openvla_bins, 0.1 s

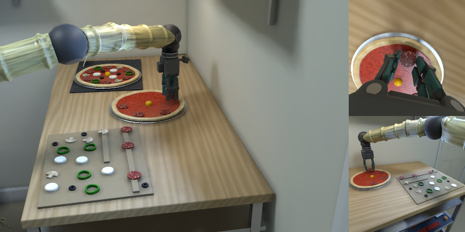R -16 -92 1709, 0 90 44, 26 42 -87, 40. Camera 715, -1 -90 -44

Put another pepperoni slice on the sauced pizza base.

128 132 130 128 129 129 91
